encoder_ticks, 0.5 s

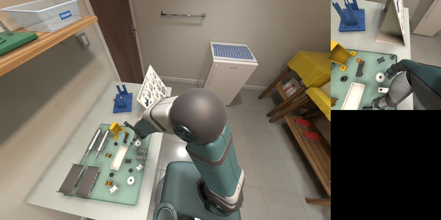R joints -64 24 126 14 93, 229 427 124, -44 48 -76, 77 -24 -59, 68, tips 15 5 125, 21 88 125, 4 89 125. Torso joints 660. Base. Camera 12 189 803, 59 13 -80, 21 -98 0
1316,2325,3485,2208,3107,68,15,5,125,21,88,125,4,89,125,660,0,0,2048

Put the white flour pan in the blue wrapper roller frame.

1288,2361,3469,2140,2879,69,15,5,125,21,89,125,4,88,125,660,0,0,2048
